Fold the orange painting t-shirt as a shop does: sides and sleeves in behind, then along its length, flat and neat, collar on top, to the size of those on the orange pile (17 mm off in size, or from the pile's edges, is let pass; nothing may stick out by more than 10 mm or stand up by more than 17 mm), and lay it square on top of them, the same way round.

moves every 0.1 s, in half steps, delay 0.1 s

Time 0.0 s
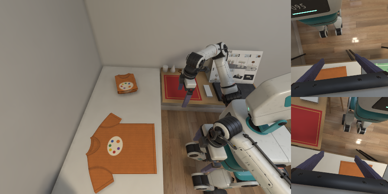C550 R557655386500600500500500400128e610605436 L564659303500600500500500400128e598604238

hold
R495500509
R487500526500502503500
R480502541500504506500
R476502551501504508500e499528531
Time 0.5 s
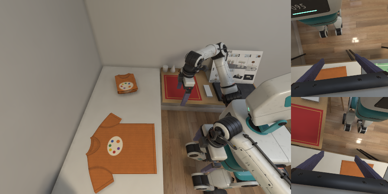C550 R554655391498600500499500400128e610607439 L564659303500600500500500400128e598604238

R471502560502504510500
R466504569502504510500
R463502574501504511500
R461502580502506513500
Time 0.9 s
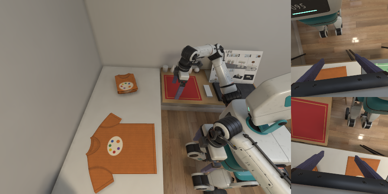C550 R548655404491600501496500400128e611612445 L564659303500600500500500400128e598604238

R460502585502506513500e514520523
R457502588502506513500e514520520
R456502589502506513500e504530522
R456504589502506513500e499536523
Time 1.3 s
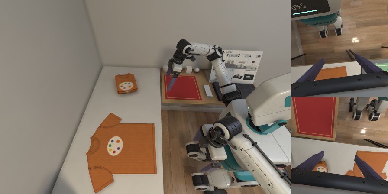C550 R539656423482598502491500400128e613618450 L564659303500600500500500400128e598604238

R456502589504506514500e502528518
R458500586504506514500e504520514
R461500580502506513500e502514510
R462502576502506513500
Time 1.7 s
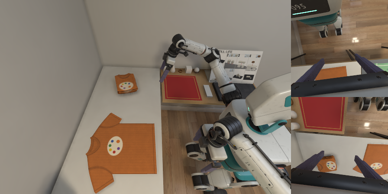C550 R528656444472596504487500401128e613625455 L564659303500600500500500400128e598604238

R464502567502504513500
R469500558502504510500
R475500550502504507500
R478500542502504507500
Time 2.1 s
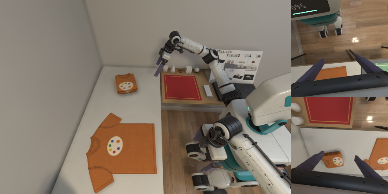C550 R522657457466594505484500401128e612627455 L564659303500600500500500400128e598604238

R486500528
R495500512
R499500501501500501500
R500500500
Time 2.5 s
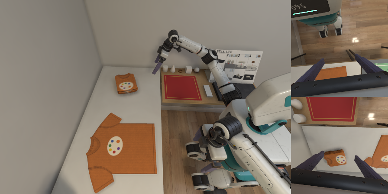C550 R519657462464593506483500402128e611627455 L563659303500600500500500400128e598604238

hold
R500494500 L500496500
R500482500e503480500 L500482500e500484500
R500466500e504462501 L500466500e500466500
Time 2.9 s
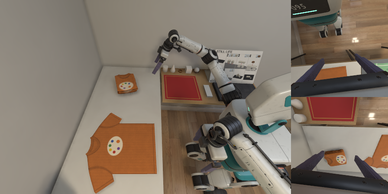C550 R519655462464593507483500402128e611626455 L563657303500600500500500400128e598603238

R501454499e501454499 L500456500e500456500
R500448500e498454496 L500448500e501456501
R500452500e497456497 L500450500e501458501
R499458499e500460500 L500458500e500460500
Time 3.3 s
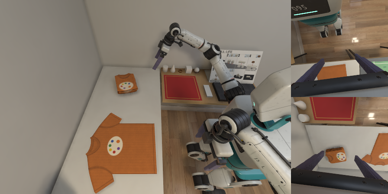C550 R519644462463593507483500402128e611615455 L563646303500600500500500400128e598593238

R499460499e501460501 L500460500e500460500
R500460500e501460501 L500460500e500458500
R500464500e504462504 L500466500e501460499
R500478500e506470505 L500478500e500466497
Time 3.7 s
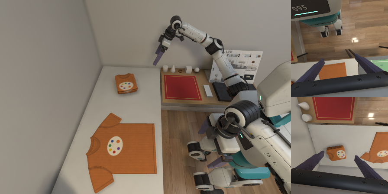C550 R519635462463593507483500402128e611606455 L563638303500600500500500400128e598584238

hold
hold
L500500500
hold
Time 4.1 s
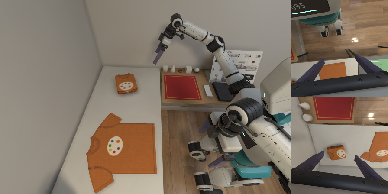C550 R519634462463593507483500402128e612605455 L563637303500600500500500400128e598582238

hold
R495502485500500500460 L502502504500500500460
R490506469500500500460 L505506507500500500460
R486508458500498500460 L508510509500500500460
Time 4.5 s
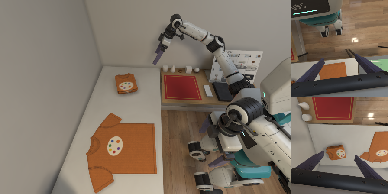C550 R519635459463593507483500402128e611604455 L564637304500600500500500400128e598582238

R484508451499498499460 L508512512500502500460
R483510444500498497464 L506512514500502500462
R482514439 L508514515
R482516433500498497500 L511516515
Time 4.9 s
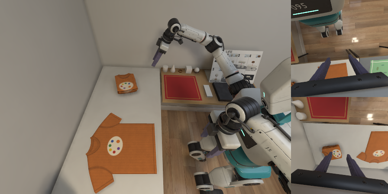C550 R515637448465593506484501401061e608603453 L565640307500600500499500400065e598582239

R480516429e479486479 L512516516500502500500
R478516422499498499500e476484476 L511518521
R481518419499498499500e473484473 L511518521
R481520416500498497500 L513518522
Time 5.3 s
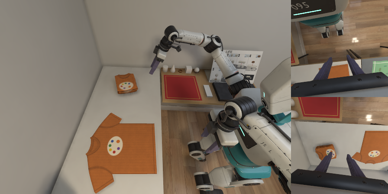C550 R511641431466594506485501401061e603601448 L568644311500600500498500400061e596581241

R482520412500498497500 L514520520500502500500
R482520409497496497500 L514522520
R483524407 L513522522501502499500
R485524406500498497500 L514522523
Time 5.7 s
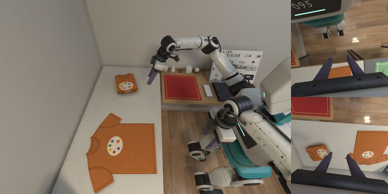C550 R507646412468595505487500401061e596598441 L571648315500600500497500400061e595581244

R486522407500496497500e463488451 L514522523500502500500
R488522409497496497500e467488450 L514522523
R490524408497498497500e466496448 L514522523501502501500
R492526410500498497500 L513522522
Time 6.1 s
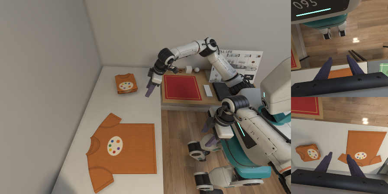C550 R504652388471596504489500401061e586596427 L575654321500600500496500400061e593581249

R492524413500496497500 L513520522500502500500e498494520
R494522417 L514520520
R495522421499498499500 L513518522
R497522422499498499500 L511518518501502499500
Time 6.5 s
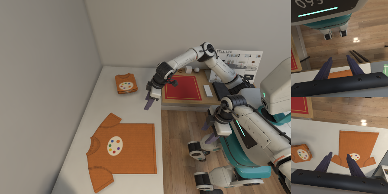C550 R503657369473596503491501400061e579597415 L577658326500600499495499400061e592580254

R498520426499498499500 L511518518
R497518434499498499500 L509516516
R499518441500498497500 L509514516
R501516445e490504457 L509514514500502500500
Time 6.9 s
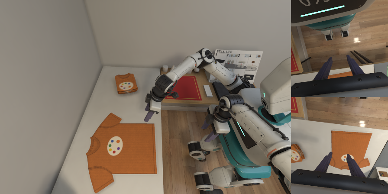C550 R502661356474597502492500400061e575598406 L579662329500600500494500400061e591580256

R501514450499498499500e492502464 L508512512
R500512460 L506510511
R499510467 L506508508
R502506480
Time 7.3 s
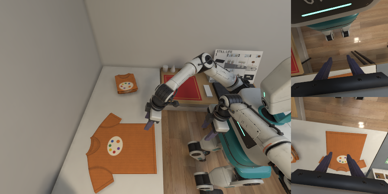C550 R502664345476597502493500400061e572600396 L581665332500600500493500400061e590580260

R501502493 L501500501
hold
hold
hold
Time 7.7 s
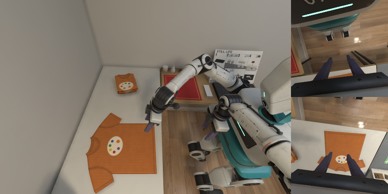C550 R503664344475597502493500400061e572600396 L581665332500600500493500400061e590580260

B503500494
B507500483
B512500470
R499500504 B517499459
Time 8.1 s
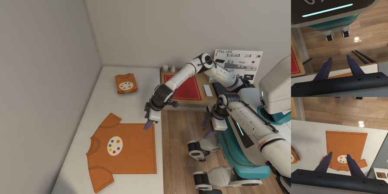C550 R501664349475597503489500401061e572600398 L579665335500600500490500401061e587580261

L499500501 B521499449
B524499441
L499500501500502500500 B527498434
B529498430
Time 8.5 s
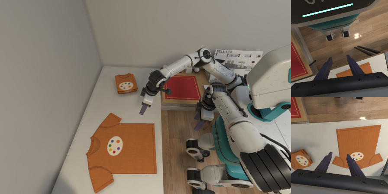C550 R497664375476597507473500404061e575600410 L571665348500600500473500404061e568580273

R500502503 B531498426
B531498425
L501500501 B530498426
B529498429
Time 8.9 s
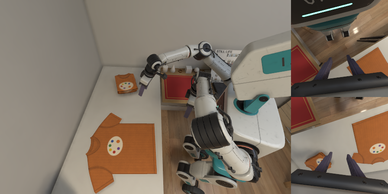C550 R497665411478597512452500412061e581600427 L563665368500600500451500413061e543580295

B527498434
B524499441
B521499450
R500498497 L500500497 B517499460
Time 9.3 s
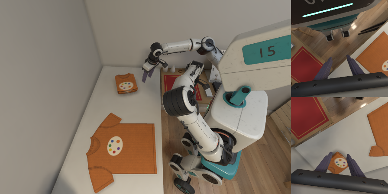C550 R504665442481597516435500424061e591600441 L561665386500600500435500424061e526580320

B512500470
B507500482
R500498497
R498500496 B502500506
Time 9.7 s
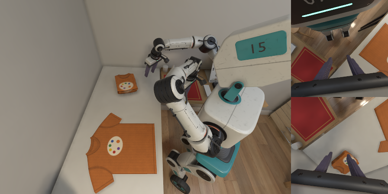C550 R509664453482597517430500429061e596600447 L561665393500600500429500429061e520580332

L499500499500498500500 B506500517
B511500528
B515501539
R497500500 B518501548
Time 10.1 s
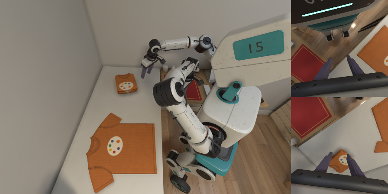C550 R497664446481597516436500423061e584600447 L554665391500600500436500423061e518580327

B520501556
R499500499 B523501563
B525502569
L499500499 B526502573
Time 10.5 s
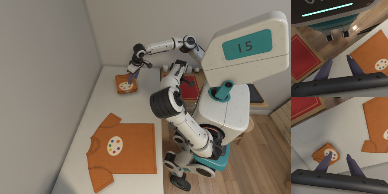C550 R475664430479597513449500414061e564600446 L540665385500600500449500414061e516580318

R500500497500498500500 B527502575
B528502576
B527502575
B526502572
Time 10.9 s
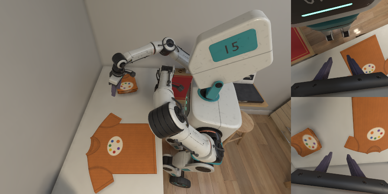C550 R448664402477597507471500404061e532600439 L522665374500600500471500404061e514580303

B524501568
B522501562
B520501555
B517501547
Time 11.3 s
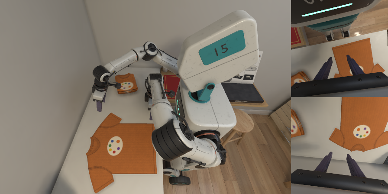C550 R432664373476597502491500400061e505600425 L510665360500600500491500400061e517580289

R500500503 B513500537
B509500526
B506500515
R500498503500502500500 L501500501
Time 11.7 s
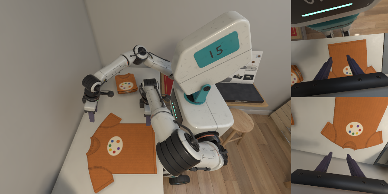C550 R426664358476597500502500400061e491600416 L505665353500600500502500400061e519580282

hold
hold
hold
hold
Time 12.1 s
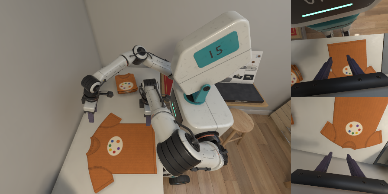C550 R425664358476597500501500400061e490600415 L505665353500600500502500400061e519580281

R497510500500500500480 L501510501500500500479
R493520502 L507520504
R490534502500500497500 L510534506
R487546502 L512546508500500497500
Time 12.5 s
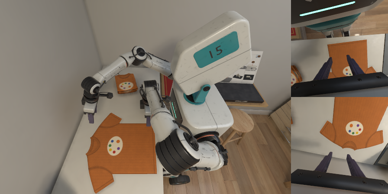C550 R424667358476597500501500400061e490601415 L505668353500600500502500400055e519580282

R486560504500500497500 L512558511
R482568505501502496500 L513566512501502499500e482512527
R482574505500502494500 L516574512500502497500e481514531
R483578504 L518578510500502497500e477520535
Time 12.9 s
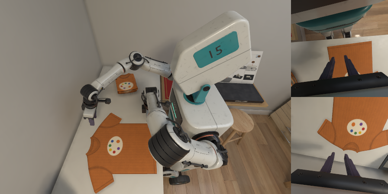C550 R420683359480598500500500400041e485611413 L509684356503600499501499400040e513584289

R485580502500500497500 L515578510e475522537
R487580502500500494500 L513578509501500499500e475524537
R490578502500500494500 L512576508501500496500e477528538
R490572502500502497500 L510572506501502496500
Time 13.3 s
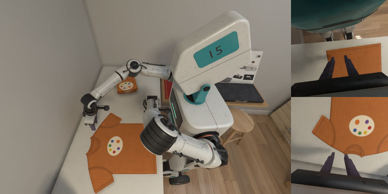C550 R418699359484599500500500400041e483619411 L512699358504600499501499400040e509588295

R494564500500502497500 L506564505
R496558502501500496500 L504556504
R497548500500500497500 L503546503501500499500
R500538500500500497500 L501538501
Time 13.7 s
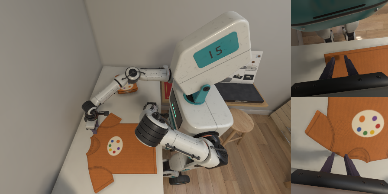C550 R416714360487599500499500400041e481631407 L513714359507600500500500400040e503596304

R499528501 L500526500
R500518500 L500516500
R500508500 L500508500500502500500
R500502500
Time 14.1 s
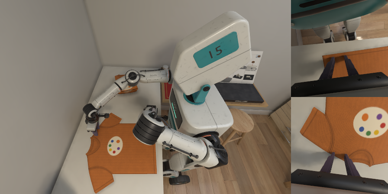C550 R416719360488599500500500400041e481634406 L513719359507600500500500400040e502598306

hold
hold
R503502500 L500502500
R504506498 L499506499
R505508497 L500510500500498500500
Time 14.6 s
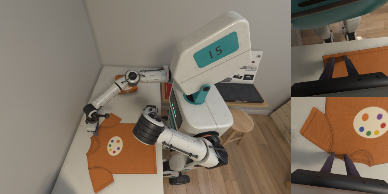C550 R417719360488599500500500400041e481634406 L513719359507600500499500400040e502599306

R507510495 L500510500e501500508
R505510497 L501508499e501500508
R504510498 L500508497e499502504
R504510498 Le499504501
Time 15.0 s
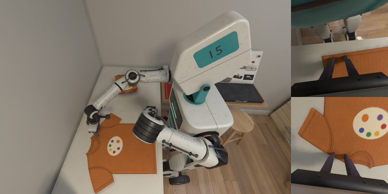C550 R418720359487599500499500400040e481634406 L513721359507600500500500400040e502599307

hold
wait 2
R504512498 L500508500
R503514500 L500510500
R503514500500498497500
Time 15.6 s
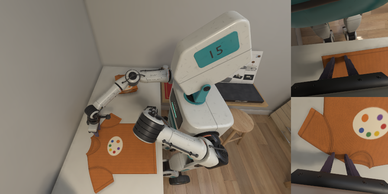C550 R418720359487599500499500400040e481634406 L513721359506600500500500400040e502599308

L500510497
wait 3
R503510500 L500508497
R501506499 L500506497
hold
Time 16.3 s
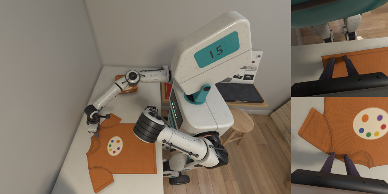C550 R418720359488599500500500400041e481634406 L513721359506600500500500400040e502599307

hold
R500506500500500500495 L500506500499500499496
hold
hold
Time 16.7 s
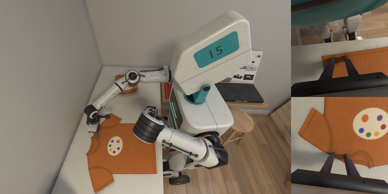C550 R418720359488599500500500400041e481634406 L513721359507600500500500400040e502599307

hold
L500506497501500499497
hold
L500506497499500499500
